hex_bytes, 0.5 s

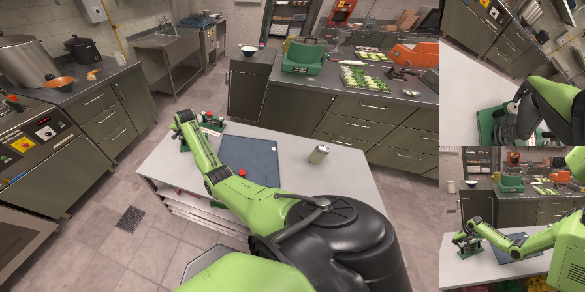R -198 558 557, 14 98 17, -77 0 64, 18, tips 17 24 106, 17 69 108, 6 44 74, -10 40 66. Head -28 49. Camera 633, 0 75 66, 100 0 0

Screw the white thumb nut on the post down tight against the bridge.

7F380B7FC6DA5034F1E4F80183980080A7C1800800800800800800800800800
